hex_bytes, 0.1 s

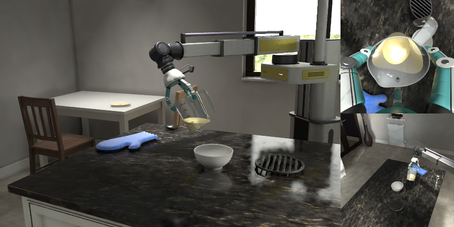R 59 290 1468, 45 86 -26, -43 -5 -90, 109, tips 0 -62 147, 56 34 147, -50 31 147. Camera 509, -1 23 97, 100 3 0

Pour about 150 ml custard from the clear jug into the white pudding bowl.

8D987E85F8048587F5564800800800800800800800800800
